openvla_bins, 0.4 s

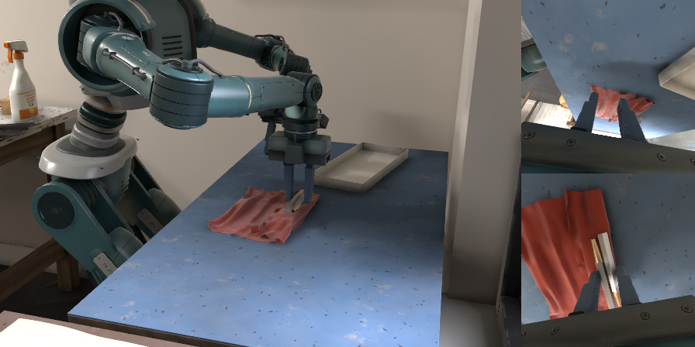R 74 43 1216, -1 95 32, 95 11 -31, 26. L 36 -53 1415, -21 94 -27, 94 12 -31, 30. Base. Camera 475, 1 -95 -32

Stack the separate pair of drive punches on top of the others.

122 127 130 128 128 128 0 128 128 128 128 128 128 70 128 128 128
